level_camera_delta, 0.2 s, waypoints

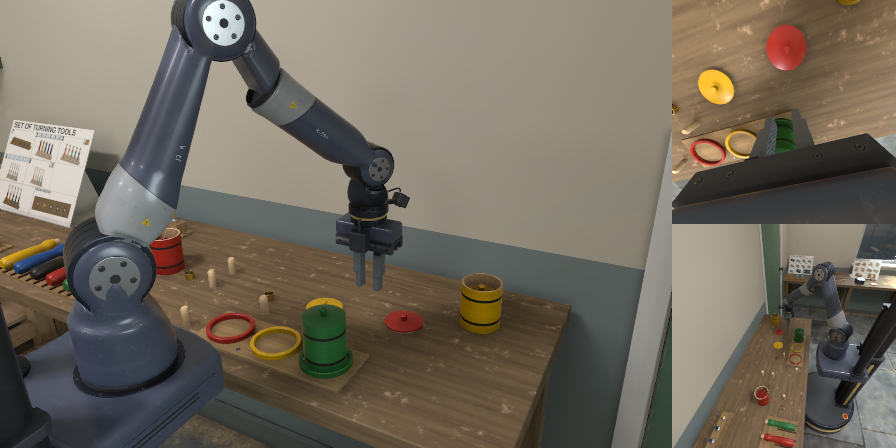R 42 498 919, -1 100 0, 86 0 -51, 25. Base. Camera 1432, -1 38 92, 100 4 0

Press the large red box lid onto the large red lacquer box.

R559533548500500499500 B500500500
